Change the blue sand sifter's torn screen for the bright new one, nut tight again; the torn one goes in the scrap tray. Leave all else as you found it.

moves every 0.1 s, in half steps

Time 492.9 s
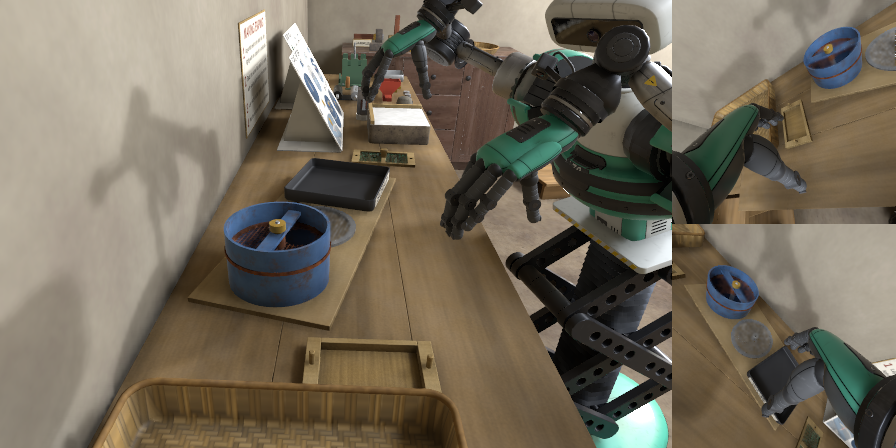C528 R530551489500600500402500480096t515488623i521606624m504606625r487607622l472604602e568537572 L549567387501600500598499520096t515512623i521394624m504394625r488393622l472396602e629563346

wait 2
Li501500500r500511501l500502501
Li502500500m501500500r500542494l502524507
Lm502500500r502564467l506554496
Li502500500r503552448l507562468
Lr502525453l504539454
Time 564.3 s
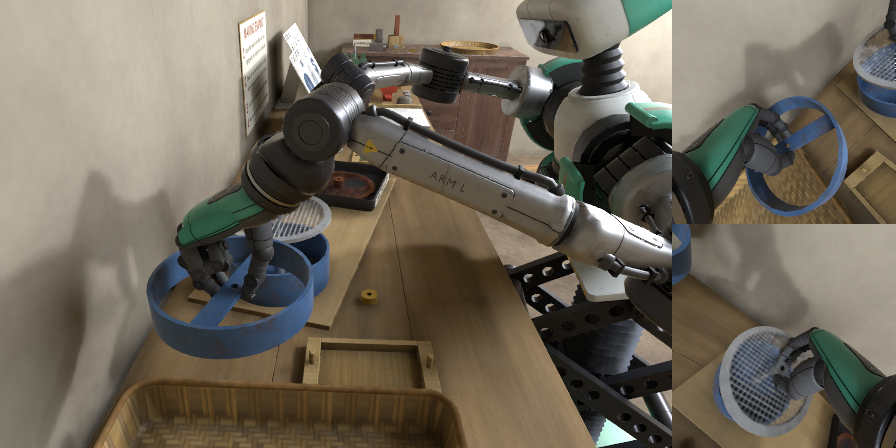C528 R476581425498600499400498503015t515531624i523562625m506561625r490543556l478542551e550544496 L472574358500600500596500472019t515470624i524436625m506436625r490457556l478458551e573549330

R502514500
R502512500
R502506502
hold
hold
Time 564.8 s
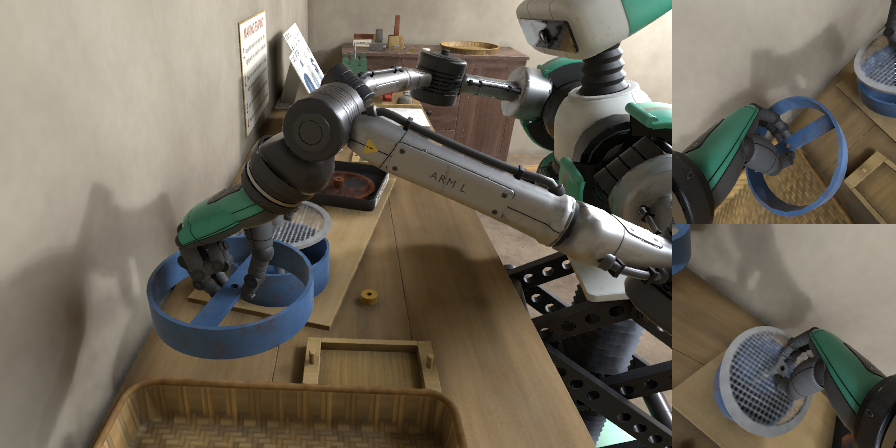C528 R476585426498600499400498503015t515531624i523562625m506561625r490543556l478542551e550545496 L472574358500600500596500472019t515470624i524436625m506436625r490457556l478458551e573549330

hold
hold
R500512500
R500528500
R502536500
R502534500
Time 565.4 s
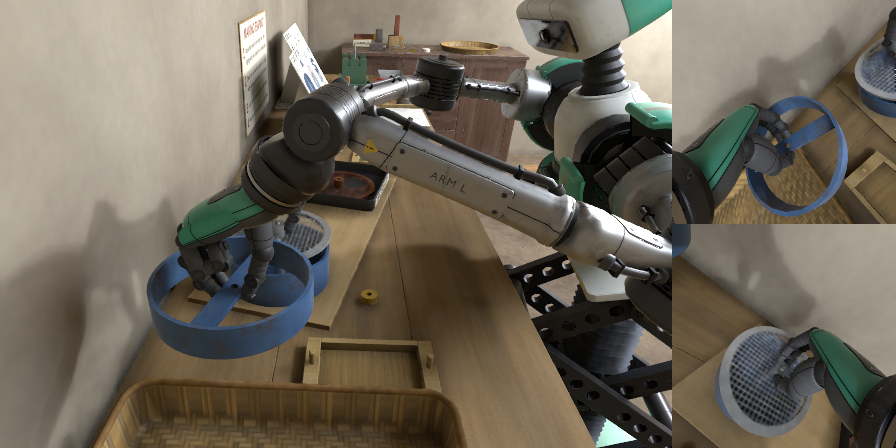C528 R476591425498600499400498503015t515531624i523562625m506561625r490543556l478542551e550548496 L472574358500600500596500472019t515470624i524436625m506436625r490457556l478458551e573549330

R502530500500500502500e498508504 Lt503482494m499509496
R502526502
R502514502
hold
hold
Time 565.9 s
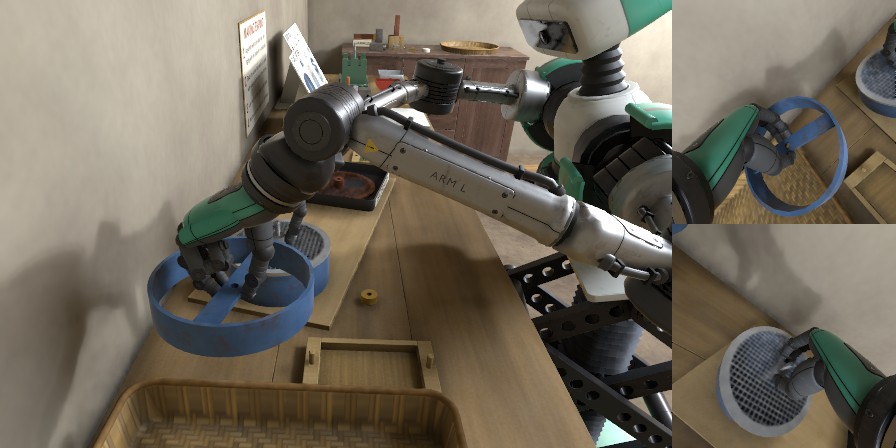C528 R476595425498600499400498503015t515531624i523562625m506561625r490543556l478542551e549550497 L472574358500600500596500472019t516470624i524436625m506436624r490457556l478458551e573549330

hold
Rt500509498i500495499m500495499
R502496500t501500500i500500501m500499500
R500494500t500499500i500501500m500501500
R500492500t500499500i499502500m500502500
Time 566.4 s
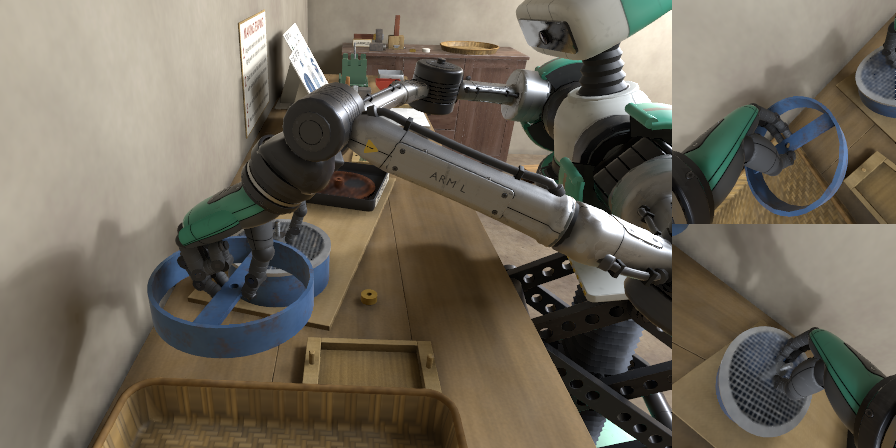C528 R476595425498600499400498503019t516529624i523563626m506562626r490543556l478542551e549550497 L472574358500600500596500472019t516470624i524436625m506436624r490457556l478458551e573549330

R502476500t500499499i500502499m500502499 Lt501482494m500508497
R502456502t500498500i500503500m500503500 L502494506
R506430508t500491500i500508500m500510500r500498503l501498502 L505494528
R511414521t500486501i500514500m500515500r500497504l500499503 L505496554e494488506
R524424549t500482501i500517500m500519500r500498507l501498506 L506496580e488480509
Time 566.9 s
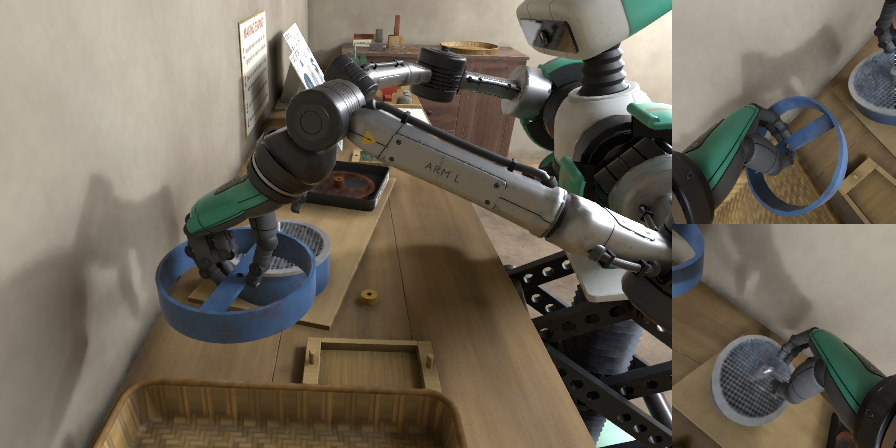C528 R477582427498600499400498503035t515522624i523572625m507571625r490541559l478541553e550544498 L473574363500600500596500472019t515470624i524436625m506436625r490457556l478458551e572548331

R538448578500500498500t500482500i500517500m500518500l500499504e506468588 L509494599e483476513
R545468596t500488500r500499503e511476609 L509496609
R549476601r500500502l500500502 L509496609
R551482599r500500502 L509498607
R551482599r500500502 L509496607
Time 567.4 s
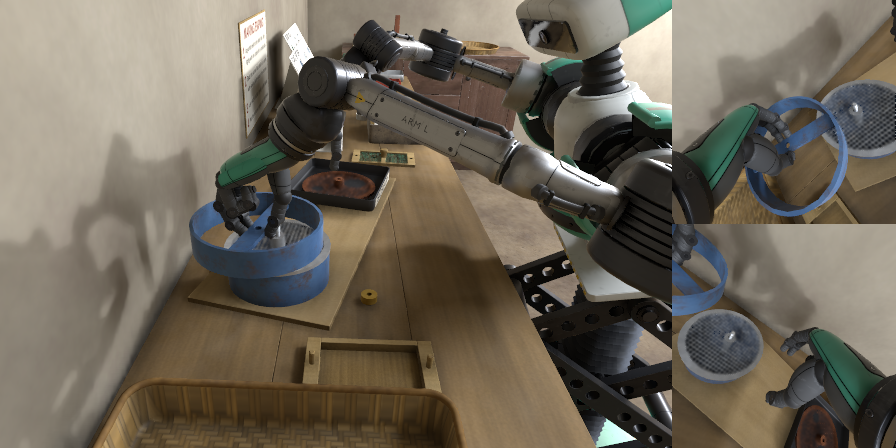C528 R488572450497600499400497503070t515504624i523589625m507589625r490540564l478540558e553539525 L474574391500600499596500472019t515470624i524436625m506436625r490457556l478458551e566542336

R549482601502500496500l500500501 L509494607e462464536
R549482601r500500501 L509494607e460462542
R551482601 L511496605e460464546
R551482599l501499501 L509498599e462468548
R549482597e562504577 L506502574e470478539
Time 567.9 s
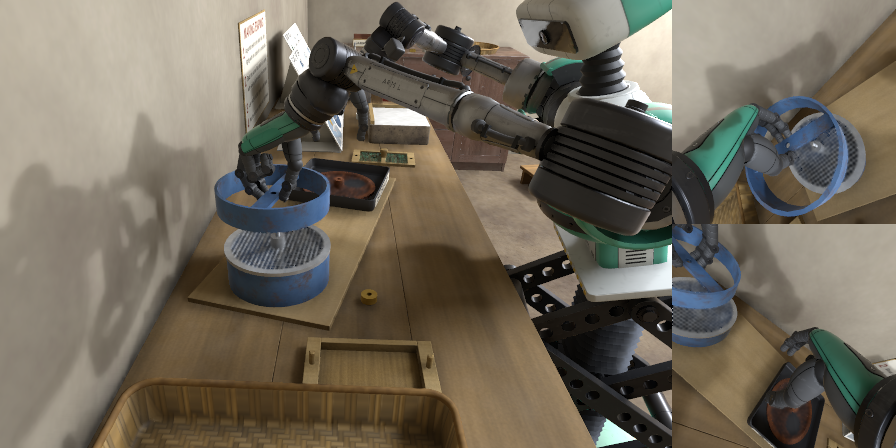C528 R501567477498600499400498503070t515504624i523589625m507589625r490540566l478539559e566540550 L476574418500600499596500472019t515470624i524436625m506436625r490457556l478458551e555533347

R545484592502500496500e565504569 L504508546e481490525
R538486574 L503506520e492498510
R527492551 Le498500502
R515494527
R506498508500500498500
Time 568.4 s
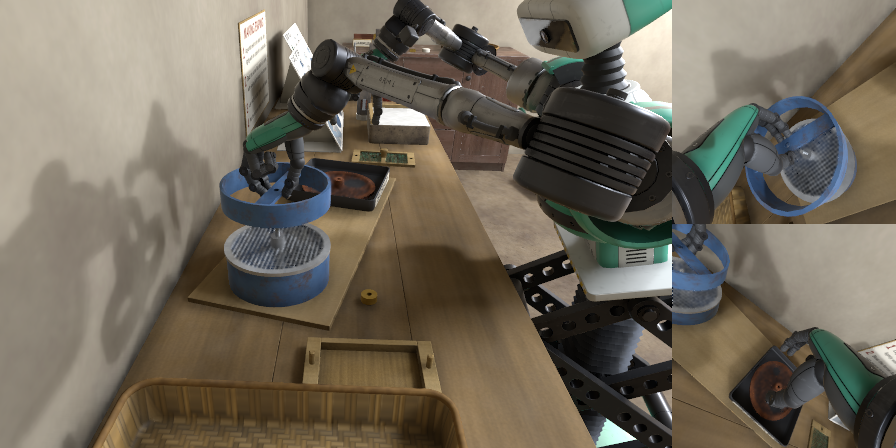C528 R509565493499600500400499503070t515504624i523589625m507589625r490540566l479539559e578541562 L476575425500600500596500472019t515470624i524436625m506436625r490457556l478458551e552531350

hold
hold
hold
Lt500482494
hold
hold
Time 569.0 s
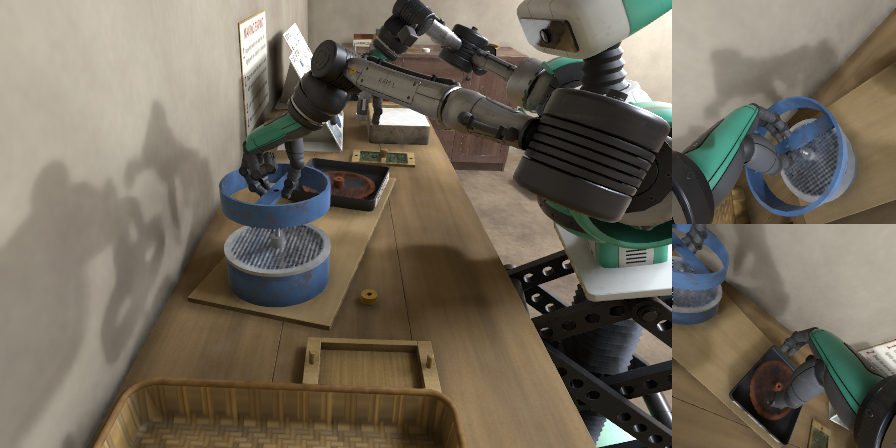C528 R509565494500600500400500503070t515504624i523589625m507589625r490540566l479539559e578541562 L476576425500600500596500472019t514470624i524436625m506436625r490457556l478458551e552531350

L502496498
hold
hold
hold
L502510500
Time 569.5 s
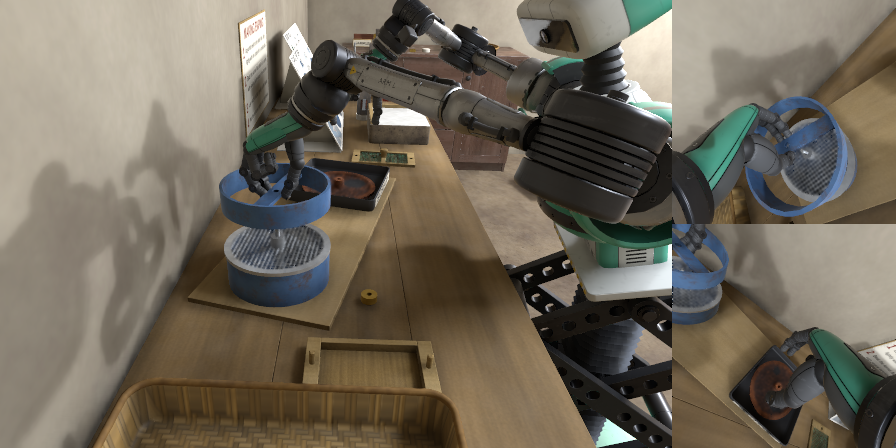C528 R509565493500600500400500503070t515504624i523589625m507589625r490540566l479539559e578541562 L476576424500600500596500472019t514470624i524436625m506436625r490457556l478458551e552532350

L502524500
L502530500
L500528500t503482494m500509496
L500526500
L502524500
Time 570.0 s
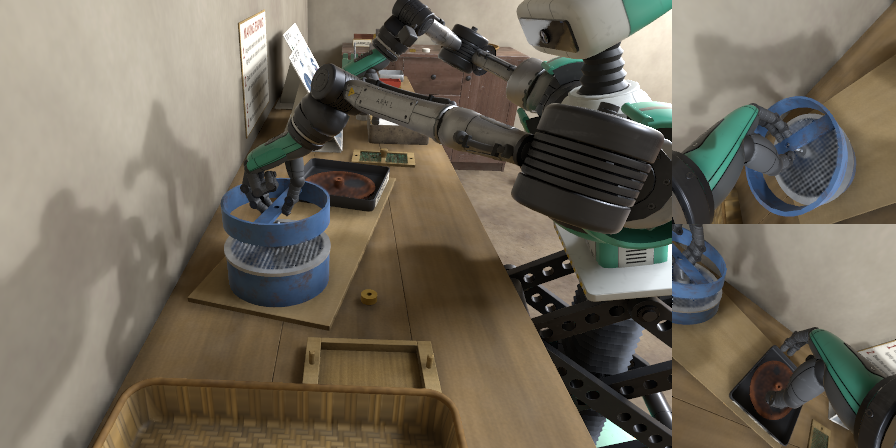C528 R509565493500600500400500503070t515504624i523589625m507589625r490540566l479539559e578541562 L476583424500600500596500472019t514470624i524436625m506436625r490457556l478458551e552534349

L502518500
L502514500
L502512500
L502510500
L500504500
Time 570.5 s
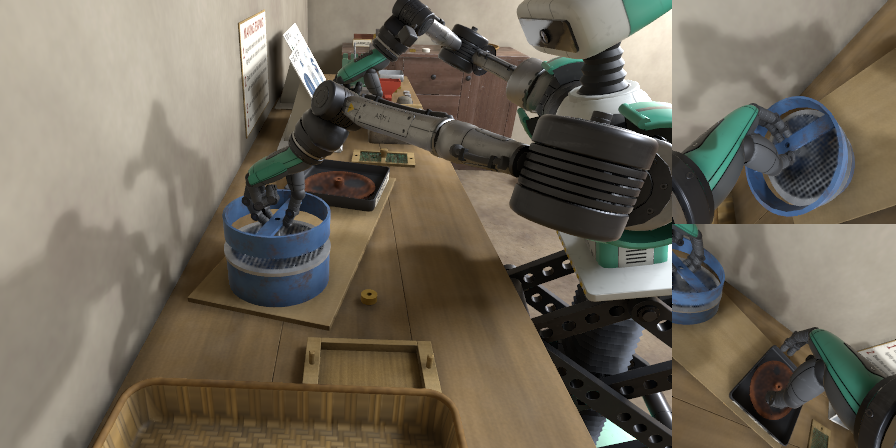C528 R509565493500600500400500503070t515504624i523589625m507589625r490540566l479539559e578541562 L477588424500600500596500472019t515470624i524436625m507436625r490457556l478458551e551536349

L500498500
hold
L502496500
L502498500e504494498
L502508500e502496500
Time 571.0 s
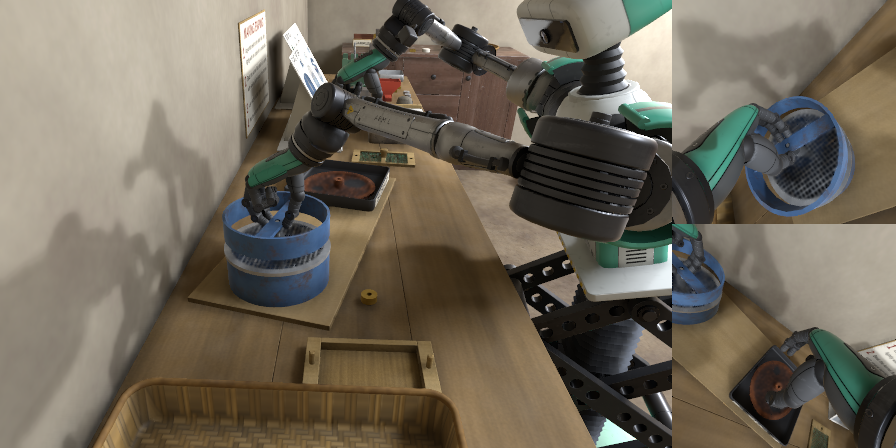C528 R509565494500600500400500503070t515504624i523589625m507589625r490540566l479539559e578541562 L476589424500600500596500472019t515470624i524436625m507436625r490457556l478458551e551536349

L502518500
L500522500
L500518500
L502508500
hold
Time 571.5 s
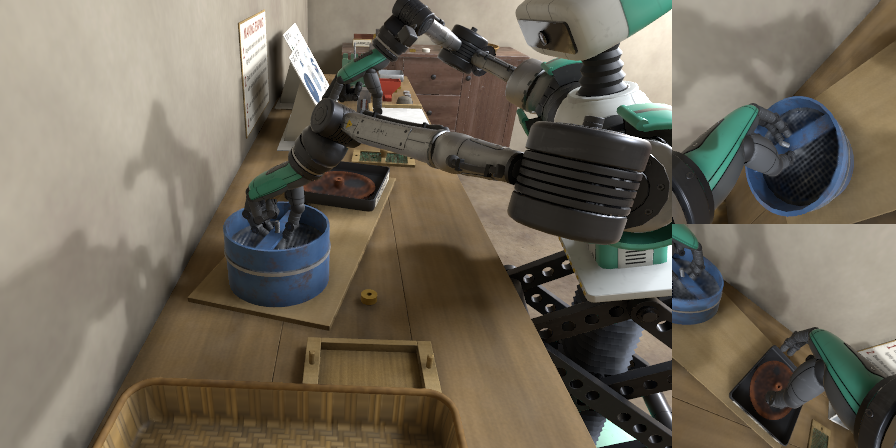C528 R509565493500600500400500503070t515504624i523589625m507589625r490540566l479539559e578541562 L476594424500600500596500472019t515470624i524436625m507436625r490457556l478458551e551537349

L502496500500500502500
hold
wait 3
Lt501491498i499505499m500505499
Lt500501500i500501500m500501500
L500494500i500499500m500499500
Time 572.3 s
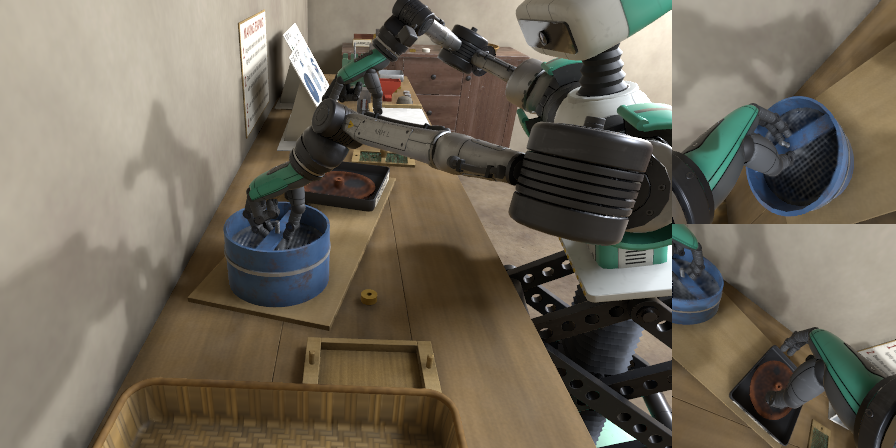C528 R509565493500600500400500503070t515504624i523589625m507589625r490540566l479539559e578541562 L476594424499600500596501472020t515471624i524436625m507435625r490457556l478458551e551537349

L502490500t500501500i500498500m500498500
L502480500t500501500i500497500m500497500
L504468498500498500500t500502500i500497500m500497500
L510452495500488500500t500507500i500493500m500493500r500501502l500502503
L522448491500472498500t500507500r500502506l500501503e512472501
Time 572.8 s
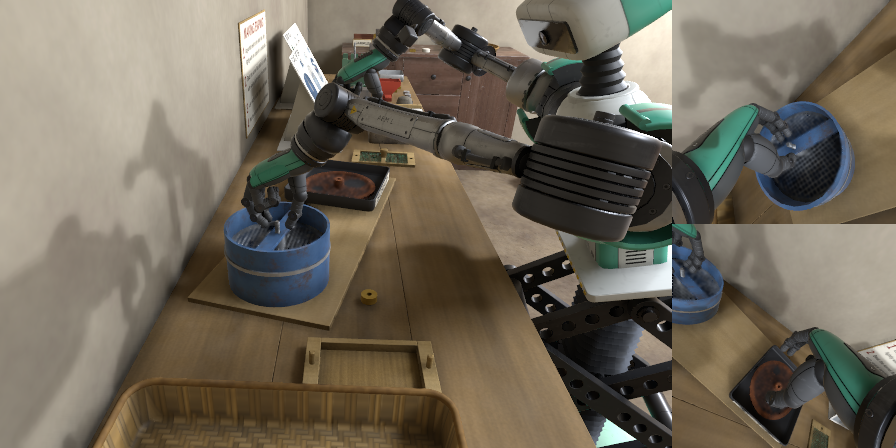C528 R509565493500600500400500503070t515504624i523589625m507589625r490540566l479539559e578541562 L477587424499600500597501475028t515475624i524431625m507431625r490457556l478458551e552535348

L539464488500450498500r500501505l500501503
L551484485500434500500i500498500r500501503l501501505
L555498481500424500500r500500502
L555500479500422498500r500500502l501501504e495470524
L557500481500422498500r500500502l501501503e490468532
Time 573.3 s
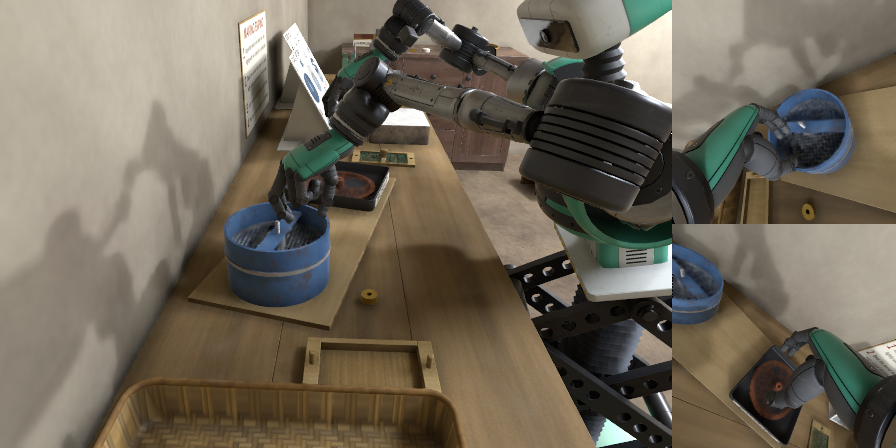C528 R509565494500600500400500503070t515504624i523589625m507589625r490540566l479539559e578541562 L490582419499600500595501533038t515480624i524427625m507427625r490459563l478460558e553529351

L559500481500422498500r500500502e488472533
L559500479498422498500r500500502e486476535
L557502479498422498500r500500502e486480533
L557504481500422498500e487486529
L555504481500422498500r500501501e489490525
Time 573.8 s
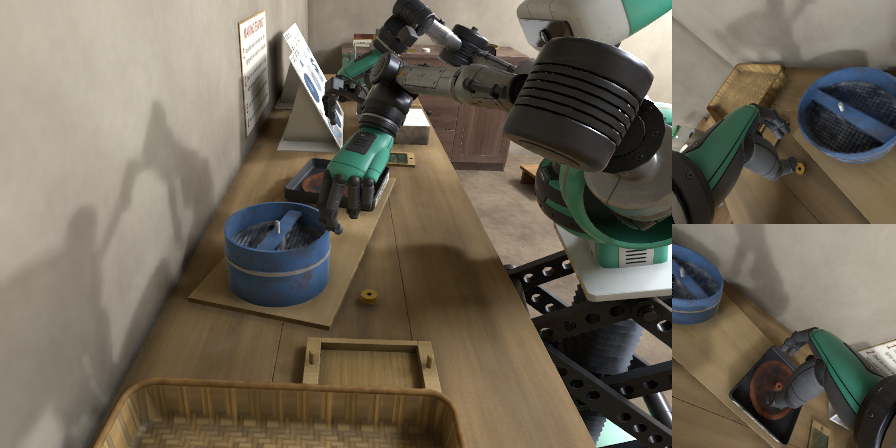C528 R509565494500600500400500503070t515504624i523589625m507589625r490540566l479539559e578541562 L505582414499600500551500586038t515480624i524427625m507427625r490459565l479461560e550523358

L549510482500422496500e487494523
L541522484500426496500e493486526
L533552488500452498500e493492518
L524580491498480498500e486514507
L514578495e482524503
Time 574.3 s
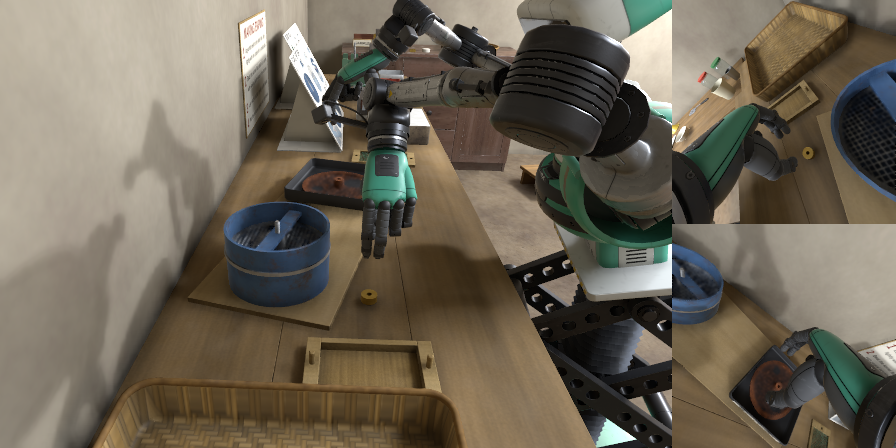C528 R509565494500600500400500503070t515504624i523589625m507589625r490540566l479539559e578541562 L514590411499600500504500600038t515480624i524427625m507427625r490460566l479461560e548522362

L506562496e486520503
L502532500
hold
L500498500
hold
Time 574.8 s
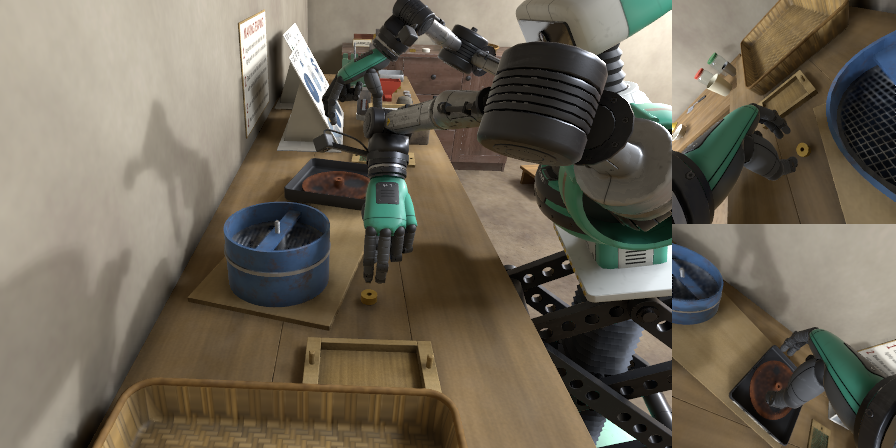C528 R509565494500600500400500503070t515504624i523589625m507589625r490540566l479539559e578541562 L516601410500600499503501600038t515480624i524427625m507427625r490460566l479461560e546525363

hold
hold
L500500500
L498502500
hold
L500500500
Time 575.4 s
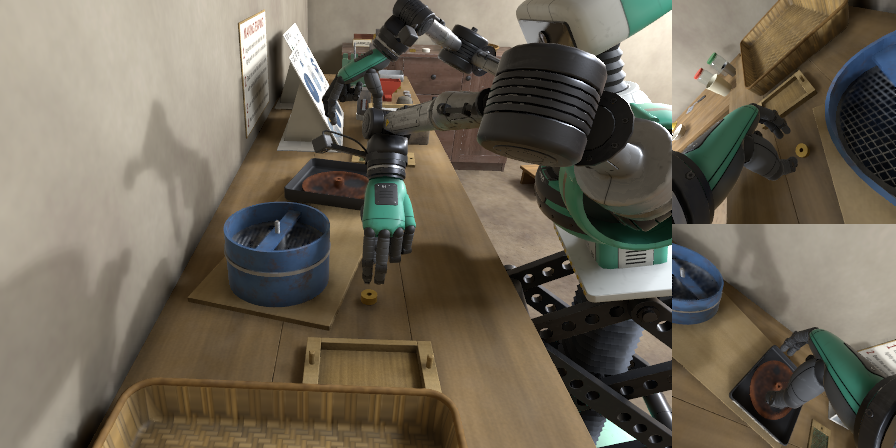C528 R509565494500600500400500503070t515504624i523589625m507589625r490540566l479539559e578541562 L515601410501600500503500600038t515480624i524427625m507427625r490460566l479461560e546525363

hold
hold
L500520500
L500542500
L500548498
L500542498
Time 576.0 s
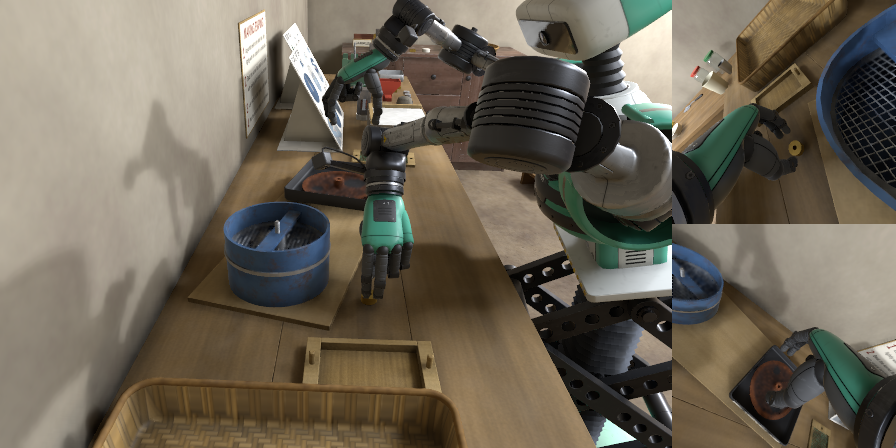C528 R509565494500600500400500503070t515504624i523589625m507589625r490540566l479539559e578541562 L515608410501600499503501600038t515480624i524427625m507427625r490460566l479461560e544528364

L500536500
L500530500
L500516500
L500506500
hold
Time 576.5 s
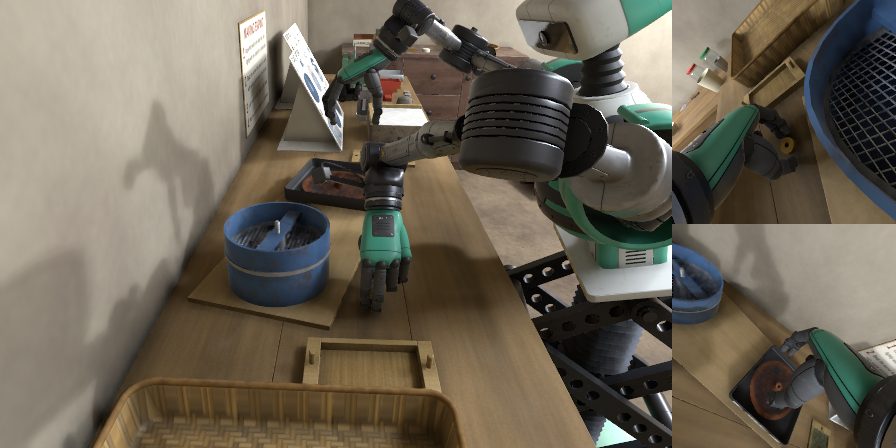C528 R509565494500600500400500503070t515504624i523589625m507589625r490540566l479539559e578541562 L515615410500600500503500600038t515480624i524427625m507427625r490460566l479461560e542531365

hold
Lt500498500i500502500m499503500
Lt500492500i500508500m499508500
Lt500489500i500511500m500512500
Lt500489500i500511500m500510500
Lt501498500i499500500m500501500
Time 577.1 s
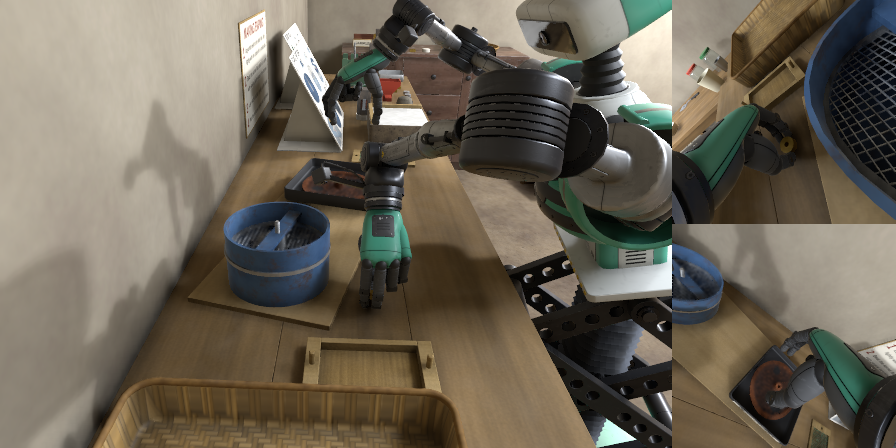C528 R509565494500600500400500503070t515504624i523589625m507589625r490540566l479539559e578541562 L515615410500600500503500600020t514472625i524436626m506437626r490460566l479461560e542531365

Lt501492498i499502499m500502498r500499498l500500498
Lt502485495i499505498m500505497r500500497
Li499508498m500507497l501500497
L500498500t501485495i499510497m500508497r500500497
L500492500t501487496r500500497l501499497
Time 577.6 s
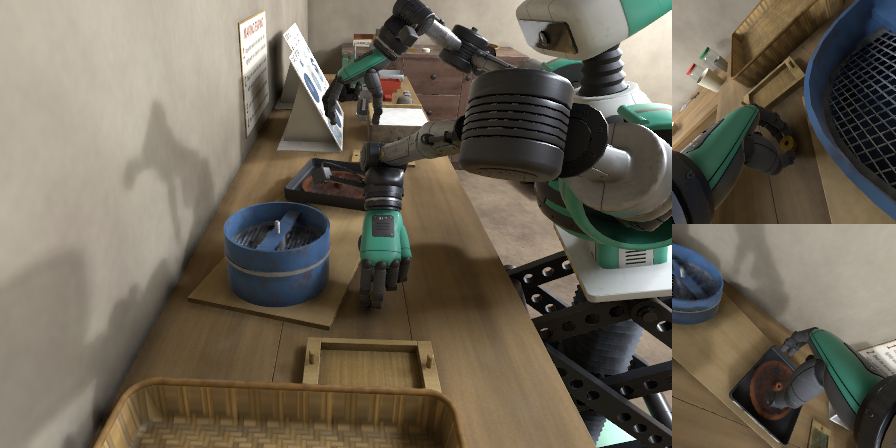C528 R509565494500600500400500503070t515504624i523589625m507589625r490540566l479539559e578541562 L515615410501600500503500600018t515469624i524435625m507437625r490460562l479461557e542531365

L500482500
L502458500t501486496r500500497l500500498e512482493
L502434500l500500498e521470489
L502410500e527464485
L498396500m499507498r500499497l500499498e529464487
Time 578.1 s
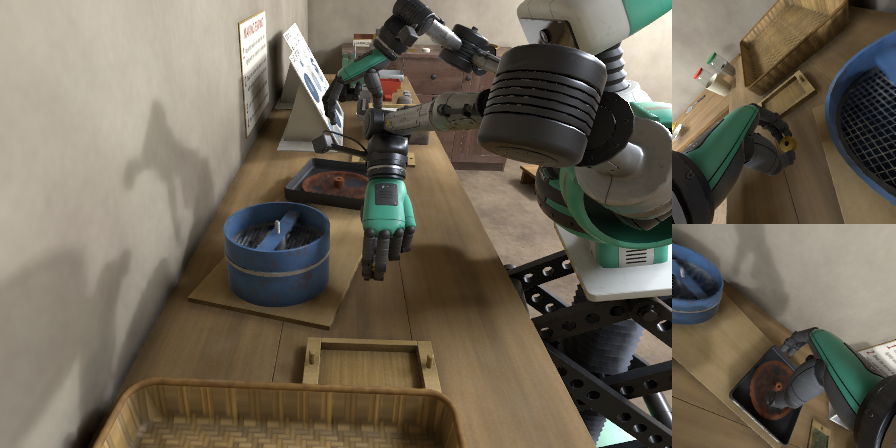C528 R509565494500600500400500503070t515504624i523589625m507589625r490540566l479539559e578541562 L515601410500600500503500600018t515470624i524436625m507438624r490460559l479460554e546525363

L488390503e526464497
L473396511500496500500e515468513
L445416521500482500500t500485496r500499499l500499499e494476540
L420440530500470500500e478474573
L404466537500464500500e469482595
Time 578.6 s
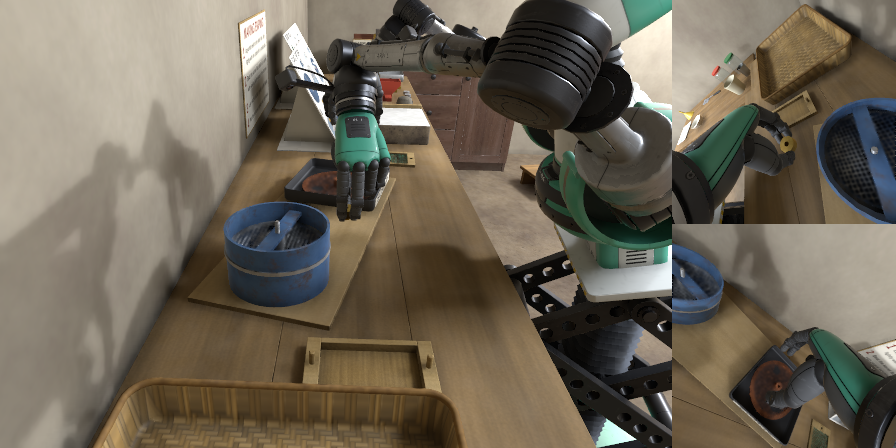C528 R509565493500600500400500503070t515504624i523589625m507589625r490540566l479539559e578541562 L504577414501600500491500600018t515470624i524436625m506438625r490459557l478459552e547517370

L398484539500464502500i499508498r499499499l500499499e461502602
L398494537500464502500e458520610
L404498535500466502500e468524621
L425506528500476502500e479526605
L449510519500484504500e486526575
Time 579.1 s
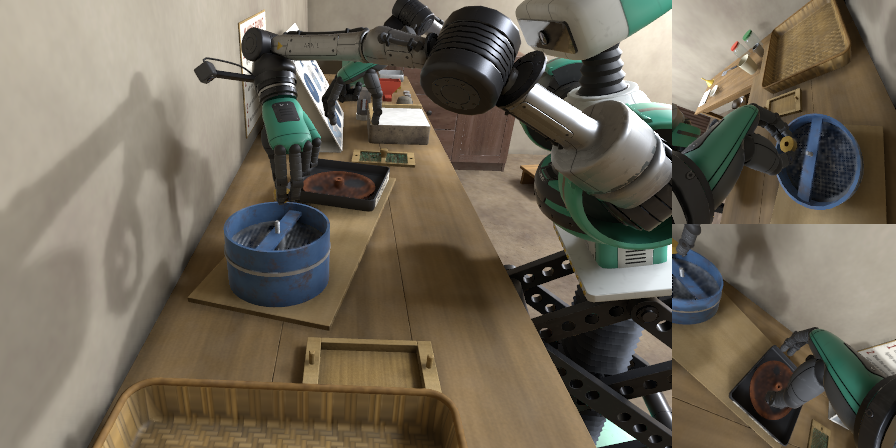C528 R509565494500600500400500503070t515504624i523589625m507589625r490540566l479539559e578541562 L478576424502600500461501592018t514470624i524436625m506438625r490458556l478458551e538521399

L474510509e494516540
hold
L498500498500500502500
hold
L502500500
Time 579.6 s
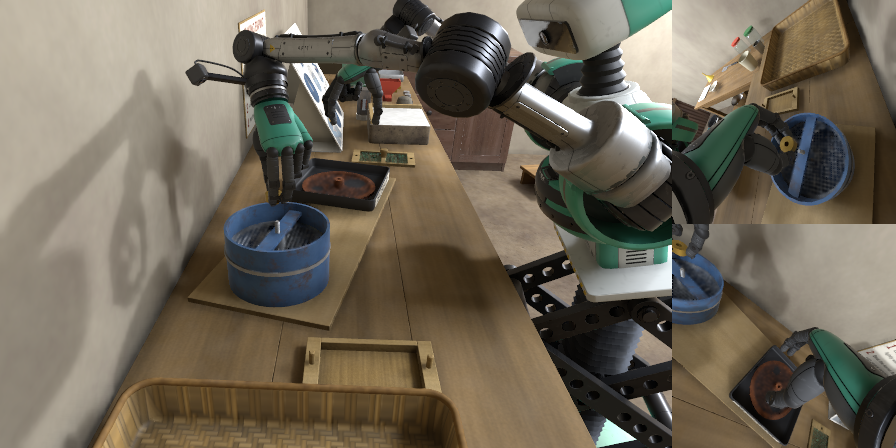C528 R509565493500600500400500503070t515504624i523589625m507589625r490540566l479539559e578541562 L476577424500600500459500591018t514470624i524436625m506438625r490458556l478458551e537523404

L502512502
L504524502e491514486
L504528500
L502526500
L502522502
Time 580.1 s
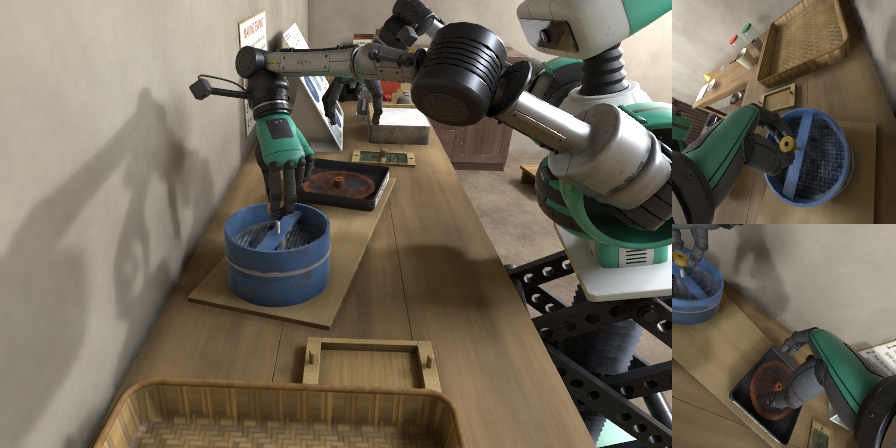C528 R509565493500600500400500503070t515504624i523589625m507589625r490540566l479539559e578541562 L476582425500600500459500591018t514470624i524436625m506438625r490458556l478458551e536526402

L502518502
L502516500
L500514498
L500508498
hold
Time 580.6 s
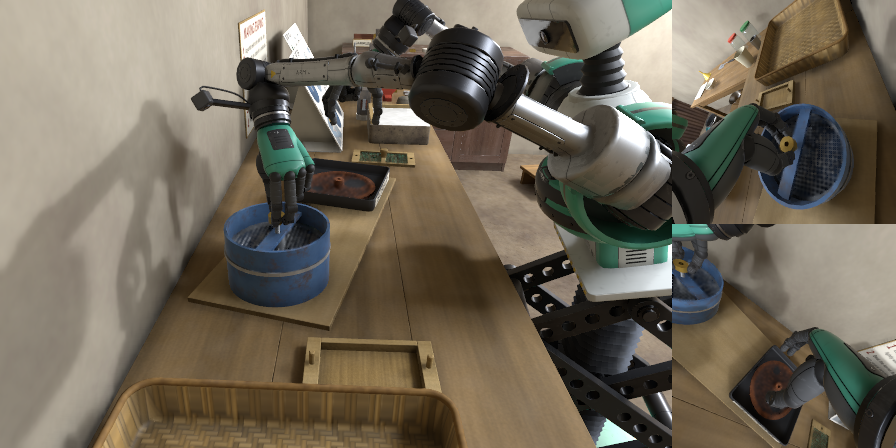C528 R509565494500600500400500503070t515504624i523589625m507589625r490540566l479539559e578541562 L477587425500600500459500591018t514470624i524436625m506438625r490458556l478458551e535527402

hold
hold
hold
L502510500
L502520500
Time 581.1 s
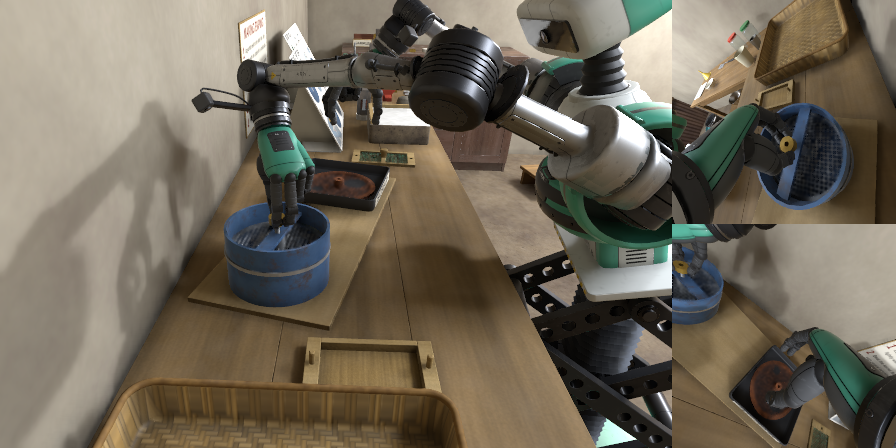C528 R509565494500600500400500503070t515504624i523589625m507589625r490540566l479539559e578541562 L477588425500600500459500591018t514470624i524436625m506438625r490458556l478458551e535527401

L500516500
hold
hold
L500500498500520500500
L500500498500542500500e505484472
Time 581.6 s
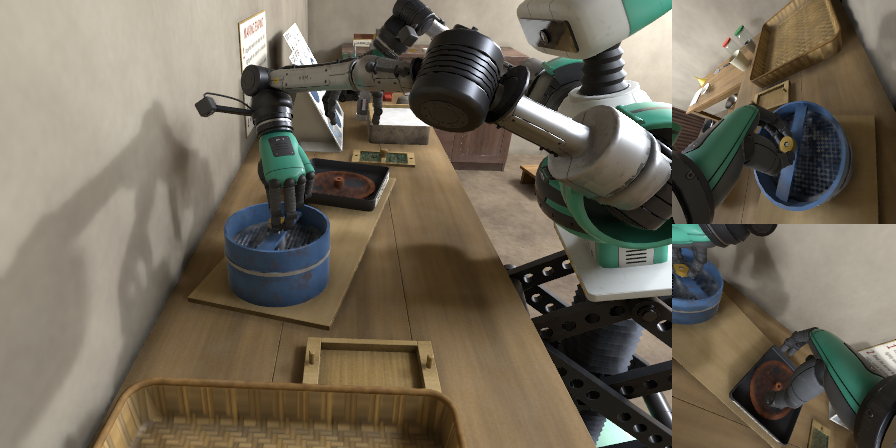C528 R509565494500600500400500503070t515504624i523589625m507589625r490540566l479539559e578541562 L477589425500600500468500595018t514470624i524436625m506438625r490458556l478458551e535527400

L500500498500572500500
L500500500500598500500
L502500500500612500500
L502500500500614500500e527484403
L502500500500614500500e522516387
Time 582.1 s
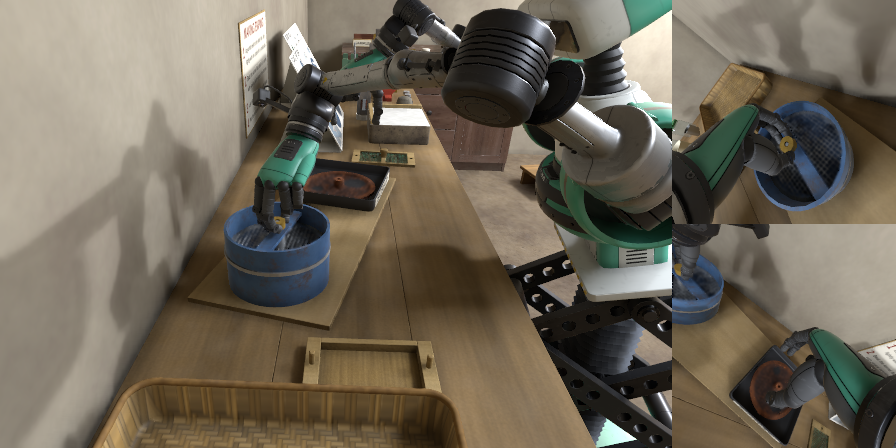C528 R509565493500600500400500503070t515504624i523589625m507589625r490540566l479539559e578541562 L477589424501600500556500583018t514469624i524436625m506438625r490458556l478458551e540520382

L502500500500612502500
L502500498500612502500
L502500500500612500500e541530402
L502500500500614500500
L502500500500612500500
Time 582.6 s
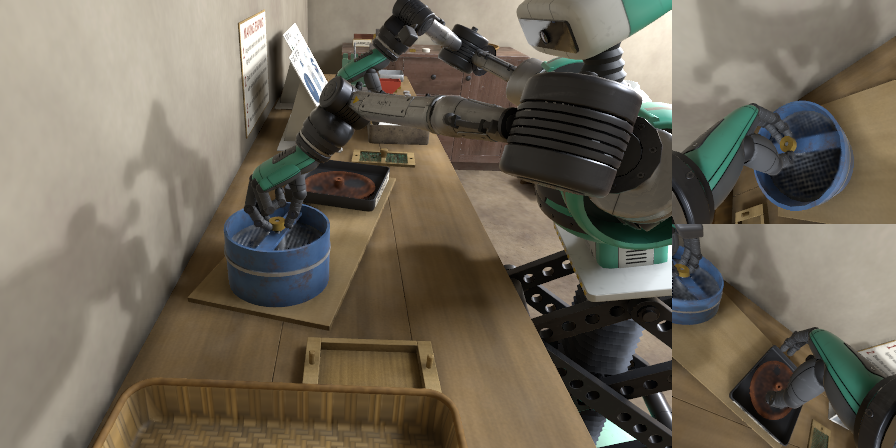C528 R509565493500600500400500503070t515504624i523589625m507589625r490540566l479539559e578541562 L477589424500600500600500494018t514469624i524435625m506437625r490458556l478458551e550529355

L502500500500604500500t503486495i498509497r500499500e527540447
L502500500500596500500
L502500500500590498500
L502500500502590498500e486554491
Re500502498 L502500500502592498500e474564505
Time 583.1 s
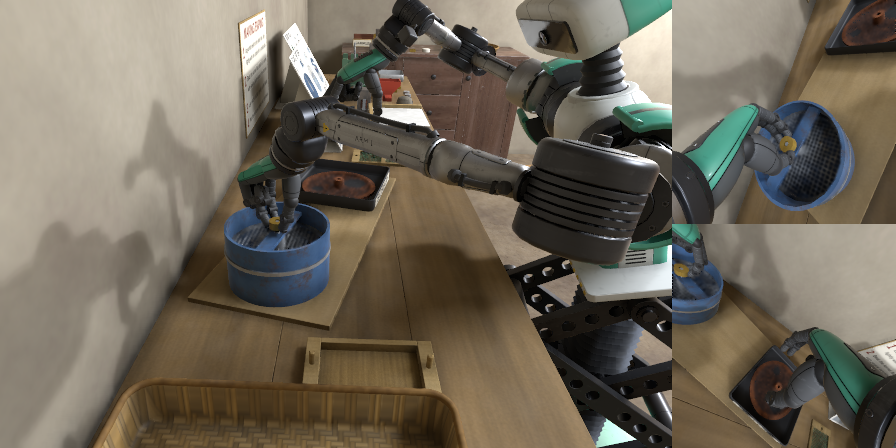C528 R509565494500600500400500503070t515504624i523589625m507589625r490540566l479539559e578541562 L477589424499600499560500420018t515469624i523435625m506437625r490457556l478458551e552540347

L504500498500600498500
L504500500498610496500
L504500500500614496500t500487496i499511497
L504500500500614496500
L504500500498614498500
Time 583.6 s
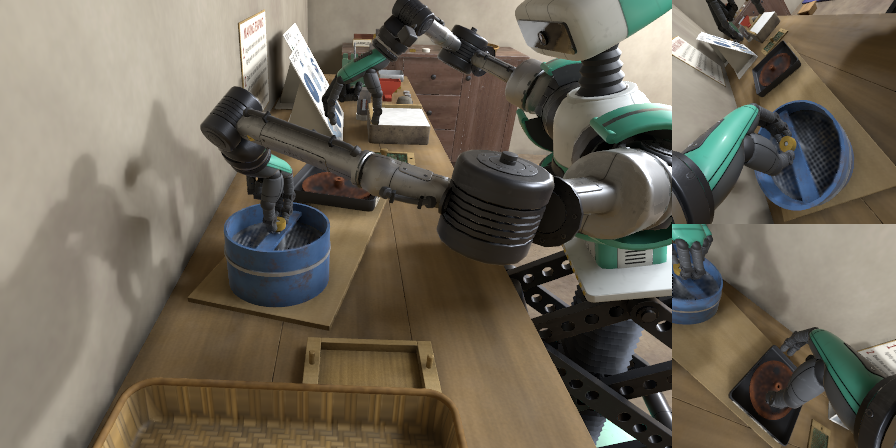C528 R509565494500600500400500503070t515504624i523589625m507589625r490540566l479539559e578541562 L476589424499600500465500406018t514469623i523435625m506437625r490457556l478458551e539549361

L504502500498614498500e450494626
L504500500498602498500
L504500498498586498500
L504500498498552498500
Lt503485496i499507498
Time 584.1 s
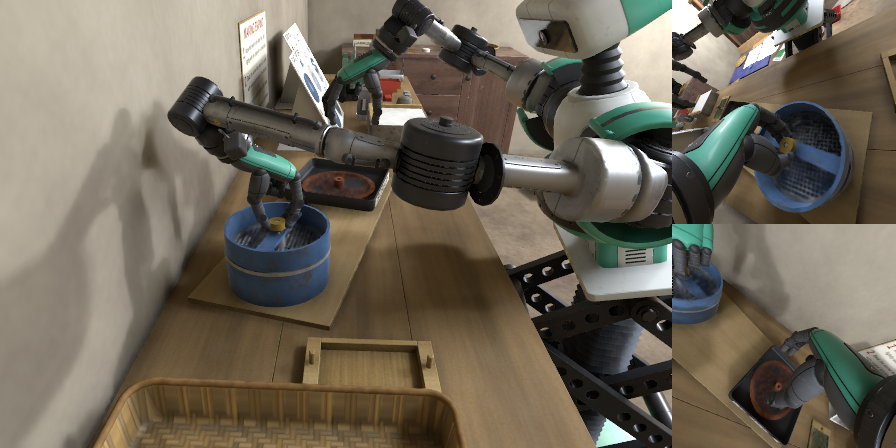C528 R509565494500600500400500503070t515504624i523589625m507589625r490540566l479539559e578541562 L476589425500600501413501451018t513470624i523437625m506438625r490457556l478458551e529549388

hold
hold
L502498500498498500500t503488497i499505499m500504498
L502498502498494500500t501496499i500502499m500501499e502490496
L502496502498484500500t500501500i500499500m500499500
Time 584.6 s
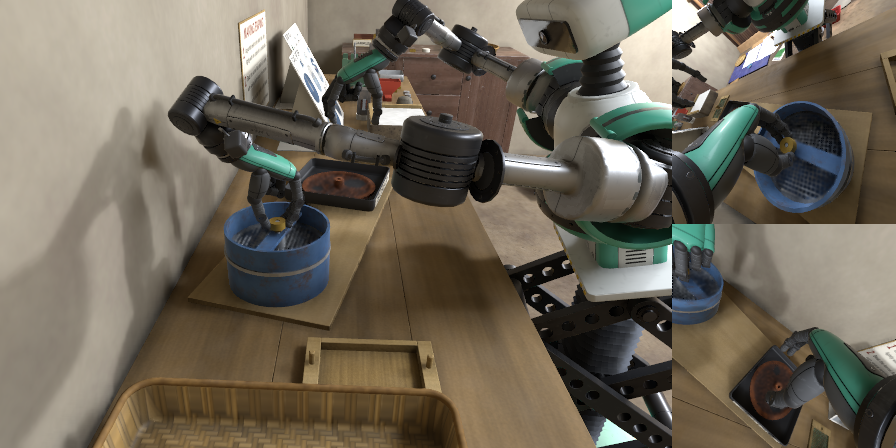C528 R509565494500600500400500503070t515504624i523589625m507589625r490540566l479539559e578541562 L476589425500600500413500450019t513472624i523437625m506438625r490457556l478458551e529548389

L500496502500470502500m500498500
L500498502500436502500t500501500i500498500m500498500
L498498500502404500500t500502500i500497500m500497500
L498498496502388500500t501503500i500497500m500497500e546496372
L500498496502386500500
